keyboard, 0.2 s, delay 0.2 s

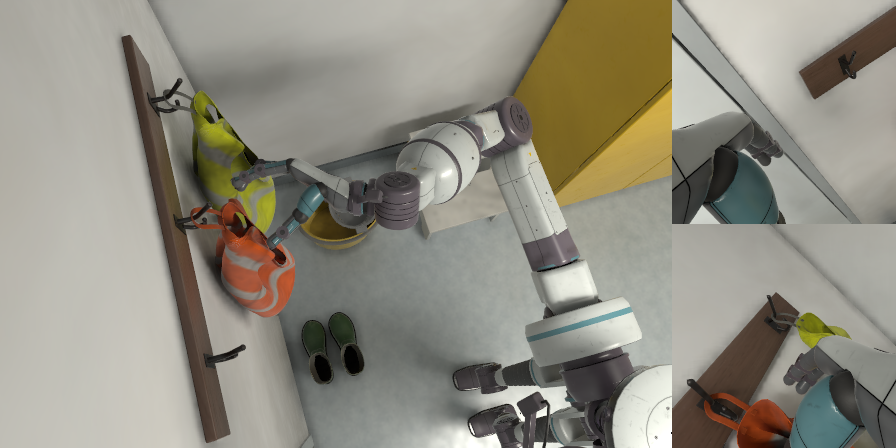R -159 978 308, -85 14 -50, -50 2 86, 110, tips 21 -8 153, 30 123 155, 6 122 155. L 115 843 -124, 0 100 0, 96 0 28, 119, tips 21 14 152, 30 -130 154, 6 -130 154. Camera 2662, -2 96 28, 100 2 0

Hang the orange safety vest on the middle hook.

R> d24 r4 w9 z4
